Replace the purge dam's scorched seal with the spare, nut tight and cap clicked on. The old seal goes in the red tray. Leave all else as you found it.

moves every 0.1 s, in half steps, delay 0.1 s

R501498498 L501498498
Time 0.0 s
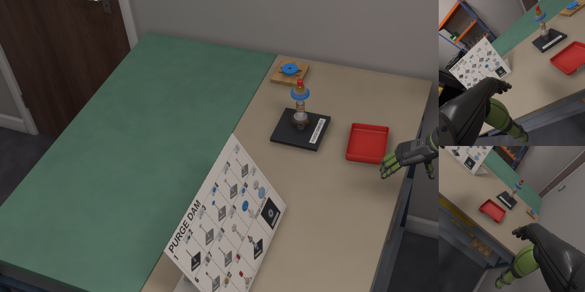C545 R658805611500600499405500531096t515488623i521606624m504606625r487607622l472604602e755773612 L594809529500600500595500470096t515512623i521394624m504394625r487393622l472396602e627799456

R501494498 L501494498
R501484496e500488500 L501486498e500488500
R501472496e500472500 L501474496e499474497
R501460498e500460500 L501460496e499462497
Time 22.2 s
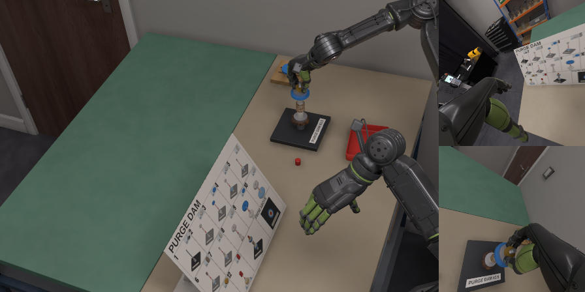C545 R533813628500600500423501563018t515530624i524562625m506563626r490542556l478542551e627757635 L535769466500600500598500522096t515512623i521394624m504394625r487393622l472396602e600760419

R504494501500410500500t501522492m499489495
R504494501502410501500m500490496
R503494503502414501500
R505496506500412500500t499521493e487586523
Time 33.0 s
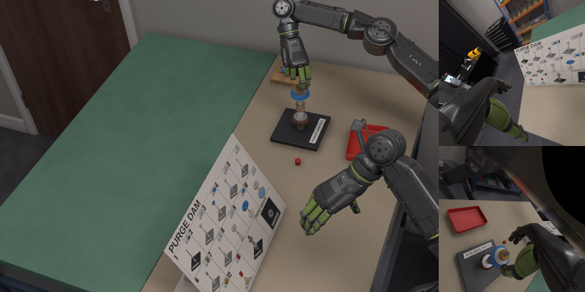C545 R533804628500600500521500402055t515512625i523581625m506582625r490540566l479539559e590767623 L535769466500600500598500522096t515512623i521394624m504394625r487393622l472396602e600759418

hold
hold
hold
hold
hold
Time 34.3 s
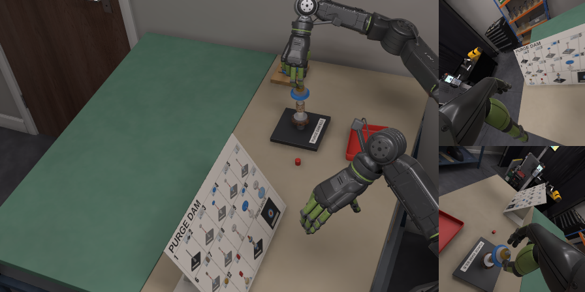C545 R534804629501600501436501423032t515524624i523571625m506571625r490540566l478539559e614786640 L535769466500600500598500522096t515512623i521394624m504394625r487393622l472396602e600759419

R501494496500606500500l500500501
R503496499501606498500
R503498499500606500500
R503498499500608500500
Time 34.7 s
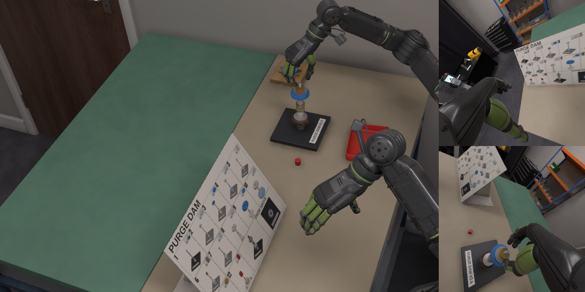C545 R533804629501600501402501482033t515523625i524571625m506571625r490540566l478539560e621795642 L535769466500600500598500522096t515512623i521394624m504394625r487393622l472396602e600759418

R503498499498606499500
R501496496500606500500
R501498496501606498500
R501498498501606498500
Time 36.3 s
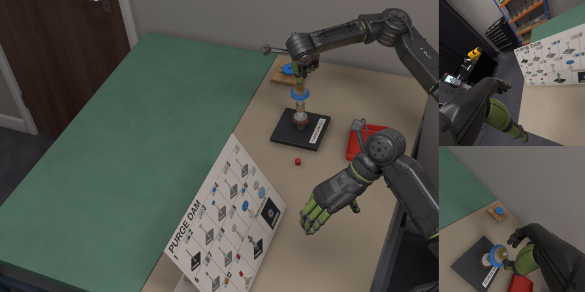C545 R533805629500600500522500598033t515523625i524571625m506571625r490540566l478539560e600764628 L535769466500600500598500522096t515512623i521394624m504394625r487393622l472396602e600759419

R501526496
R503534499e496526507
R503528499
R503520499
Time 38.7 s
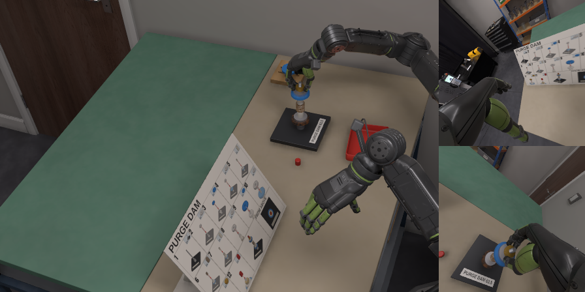C545 R533812629501600500404501528020t516529624i524567626m506562624r490540560l479539555e622797642 L535769466500600500598500522096t515512623i521394624m504394625r487393622l472396602e600759419

R503500497499392502500r500501497l500501498
R503500497499392502500
R503500497499392502500
R503500497499392502500r499501498l500501498
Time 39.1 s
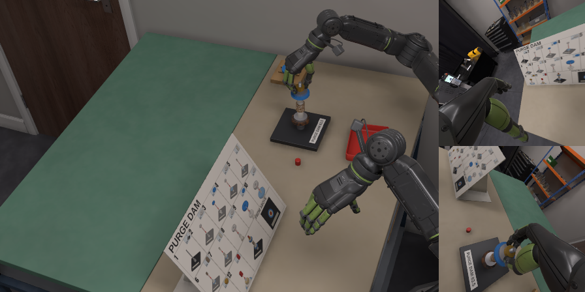C545 R533812629501600500413501451020t516529624i524567626m506562624r490541558l479540553e620795642 L535769466500600500598500522096t515512623i521394624m504394625r487393622l472396602e600759418

R504500495500392500500
R505500497500392500500
R505500497499392502500r500502499l500501499
R505500497499392502500e400438444
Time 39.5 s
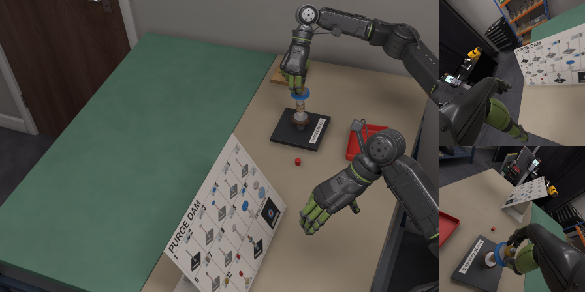C545 R532812628500600500474500403020t515529624i524567626m506562624r490542556l478541551e606781636 L535769466500600500598500522096t515512623i521394624m504394625r487393622l472396602e600759418

R505500497499400502500
R505500497500436500500
R505500497500476500500
hold
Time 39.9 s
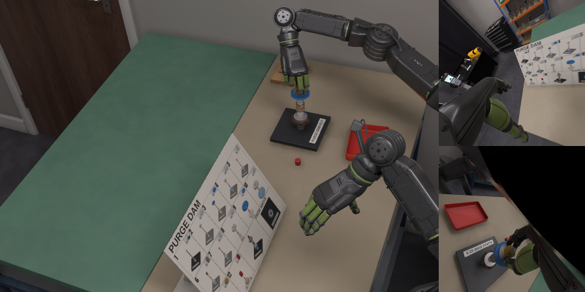C545 R532812628499600500521500402020t516529624i524567626m506562624r490543556l478542551e592775627 L535769466500600500598500522096t515512623i521394624m504394625r487393622l472396602e600759419

hold
hold
Rt501514496i499490497m500495498
Rt500505499i500497499m500498499
R505500497501502498500t500499500i500501500m500501500
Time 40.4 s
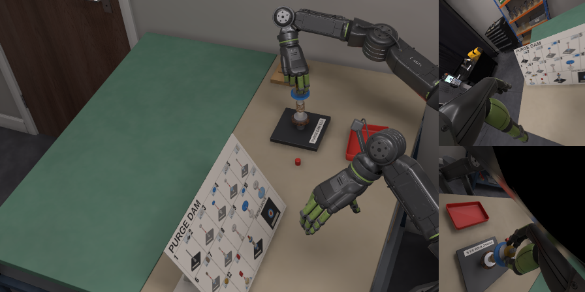C545 R532812628499600500521500402020t515529624i524567626m506562624r490543556l478542551e592775627 L535769466500600500598500522096t515512623i521394624m504394625r487393622l472396602e600759419

R504500499501510498500t500497500i500504500m500503500
R504500499502546501500t500497500m500503500
R506498500502588501500
R506498500500608500500i500502500m500502500
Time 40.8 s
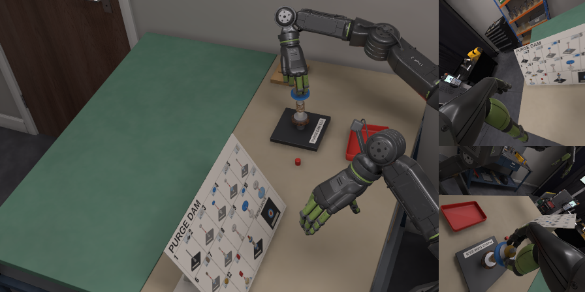C545 R533812628500600501488501401028t515525624i524570626m506566624r490543556l478542551e602779634 L535769466500600500598500522096t515512623i521394624m504394625r487393622l472396602e600759419

R504498499498612499500
R501498498500612500500
R501498498500612500500m500499500
R501498498499612502500e546560508
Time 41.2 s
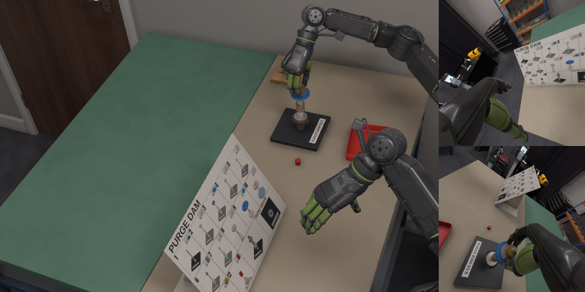C545 R533812628501600501419502442029t515525624i524571626m506567624r490543556l478542551e619793642 L535769466500600500598500522096t515512623i521394624m504394625r487393622l472396602e600759419

R503498499499612502500m500499501
R503498497500612500500
R503498497501612498500
R501498498501610498500
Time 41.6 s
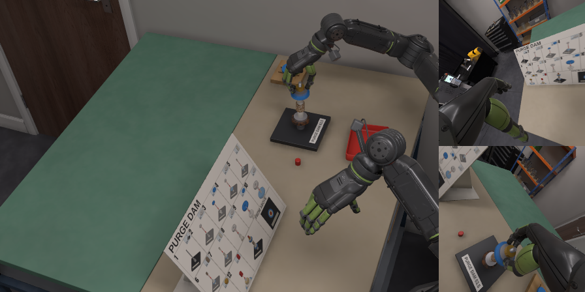C545 R533812628501600500401501511029t515525624i524571626m506566625r490543556l478542551e623797642 L535769466500600500598500522096t515512623i521394624m504394625r487393622l472396602e600759419

R501498498500612500500
R501500498500612500500
R503500499501612498500e434432477
R503500499499612497500
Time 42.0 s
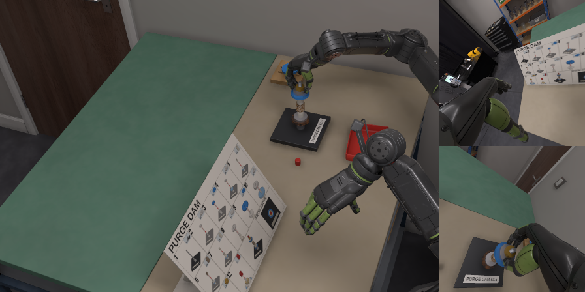C545 R533812628500600500441500581028t515525624i524571626m506565624r490543556l478542551e612786639 L535769466500600500598500522096t515512623i521394624m504394625r487393622l472396602e600759419

R503498499499610497500m500501500e426428460
R502500494499604497500e431420451
R502500494501598498500e442412444
R503498497501570498500e459436456
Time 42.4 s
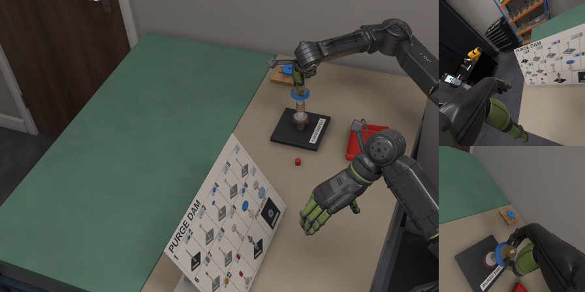C545 R533812628500600500524500597029t515525624i524571626m506567624r490543556l478542551e599769629 L535769466500600500598500522096t515512623i521394624m504394625r487393622l472396602e600759419

R503498499500532500500
hold
R504498499
hold
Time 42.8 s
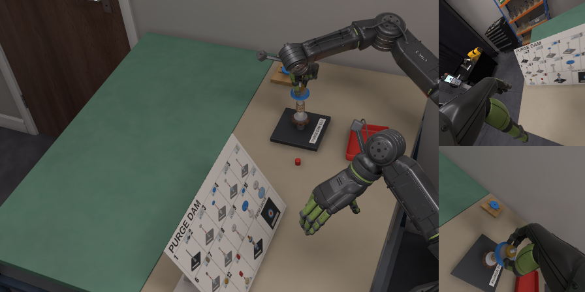C545 R533812628500600500538500592029t515525624i524571626m506566624r490543556l478542551e596766627 L535769466500600500598500522096t515512623i521394624m504394625r487393622l472396602e600759419

Ri499498500m500502502r500499502l500499502
Rt500504501i499494500m500498502r500497511l501497509
Rm500497501
Rt500505500i500494499m500496500r500499507
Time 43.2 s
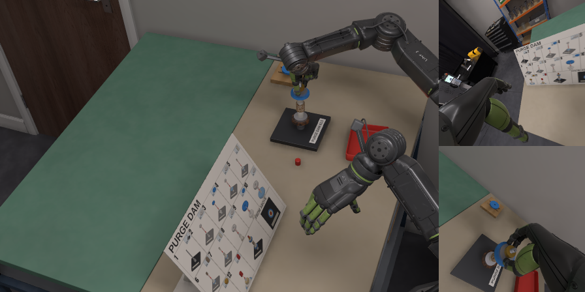C545 R533812628500600500538500593025t515527625i524568626m506565625r490540562l478539556e596766627 L535769466500600500598500522096t515512623i521394624m504394625r487393622l472396602e600759419

R501500498498498499500i500497500m500498500
Rt501509498i500495499m500497499r500500499l500500499
R501500496500496500500t501517495i499492498m500494498r500500497l501500497
R503500497499468502500t502523492i498488496m499491496
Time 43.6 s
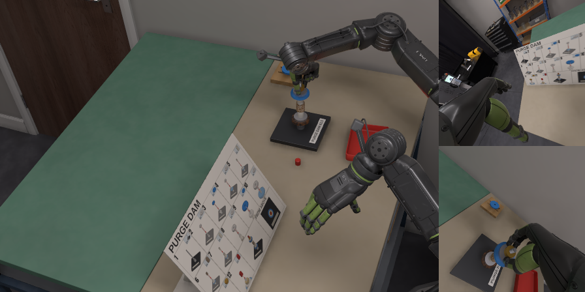C545 R533812628501600500537500593022t515528625i524566626m506564625r490540565l479539558e596766627 L535769466500600500598500522096t515512623i521394624m504394625r487393622l472396602e600759419

R503500499499426502500i498488496r500500497l501501497e546546541
R503500499499398502500m500491496r500500497e562580555
R502498501499388502500r500500497l500500498
R502498501499386502500r500500497l500500498
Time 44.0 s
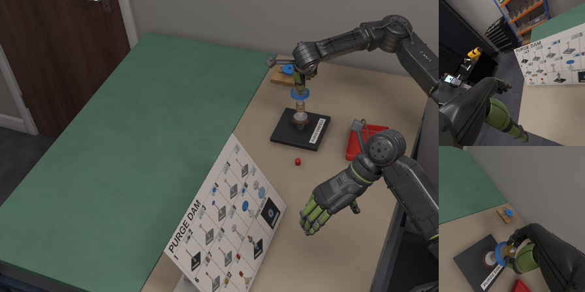C545 R533812628501600500482500598021t516530624i524568626m506563625r490540561l479540555e608779637 L535769466500600500598500522096t515512623i521394624m504394625r487393622l472396602e600759419

R502498501499388502500
R503498499499388502500r500501497l500501498
R503498499499388502500
R503498499499388504500
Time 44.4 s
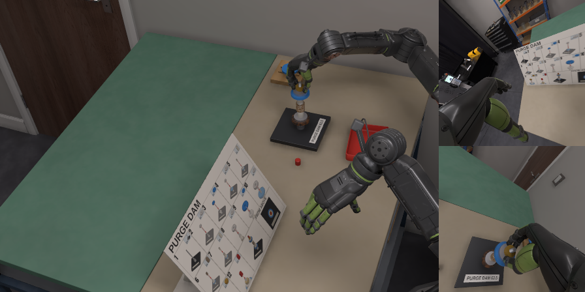C545 R533812628502600500410502544021t516529624i524567626m506563624r490541558l479540553e620795642 L535769466500600500598500522096t515512623i521394624m504394625r487393622l472396602e600759419

R503498499499388504500r500501498l500501499
R503498497499388502500
R503498497499388502500
R503498497499388502500r499502499l500501499
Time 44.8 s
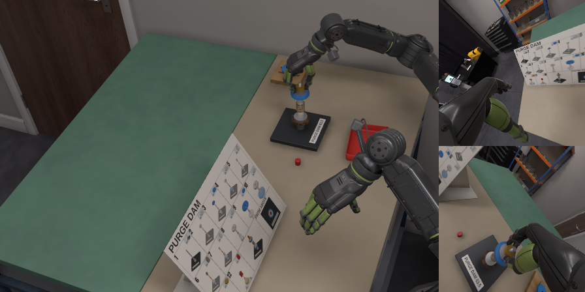C545 R533812629501600500407501463021t516529624i524568626m506563624r490542556l478541552e621796642 L535769466500600500598500522096t515512623i521394624m504394625r487393622l472396602e600759418

R503498497499388502500
R503498497499390502500
R505498497499388502500e421420465
R505498497499388502500
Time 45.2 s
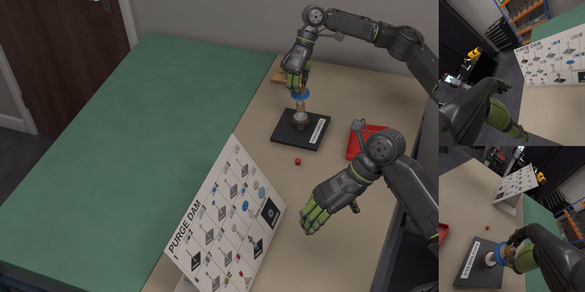C545 R533812628501600500455501411021t516529624i524567626m506563624r490543556l478542551e608782637 L535769466500600500598500522096t515512623i521394624m504394625r487393622l472396602e600759418

R504496499501390503500
R506498495499418502500
R506498495500462500500t501518494i498489497m500493497
R507498498500490500500t501516495i499490497m500495498
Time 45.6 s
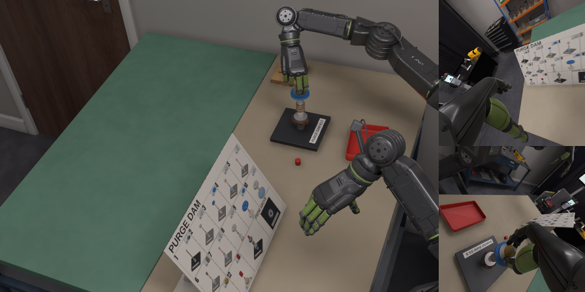C545 R532812628500600500520500402021t516529624i524567626m506562624r490543556l478542551e593775627 L535770466500600500598500522096t515512623i521394624m504394625r487393622l472396602e600759418

Rt501519494i499489497m500494498
Rt502522493i498488497m499492497
hold
Rt503521493i498489497m500492497
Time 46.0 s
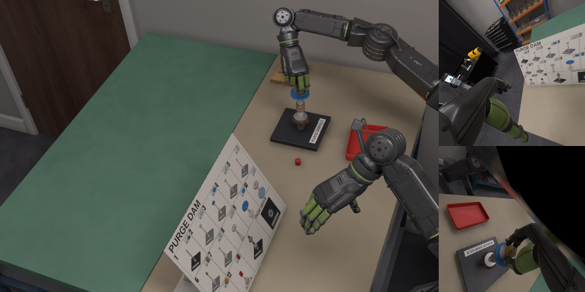C545 R533812628500600500522500402021t515529624i524567626m506563624r490543556l478542551e592775627 L535769466500600500598500522096t515512623i521394624m504394625r487393622l472396602e600759418

Rt501510498i500495499m501496499
Rt500499500i501500500m501500500
R504498499502502501500t500498500i500503500m500503500
R504498499502504501500t500496500i500505500m500504500
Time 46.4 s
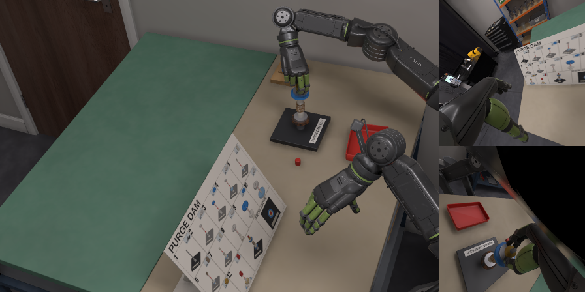C545 R533812628500600500522500402022t515527625i524566626m506563625r490543556l478542551e592775627 L535769466500600500598500522096t515512623i521394624m504394625r487393622l472396602e600759418

R504498499502532501500
R503498499500574500500m500502500
R504498499500602500500
R504496499500610500500m500501500
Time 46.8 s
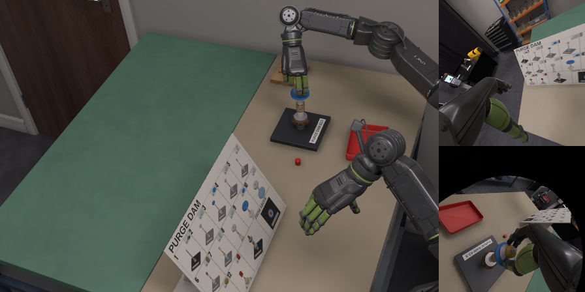C545 R533812628501600501476501403030t514524625i524571626m506567624r490543556l478542551e605780636 L535769466500600500598500522096t515512623i521394624m504394625r487393622l472396602e600759419

R503496499500614500500
R501498498500614500500
R501498496499612502500
R503496497499612502500i500499500
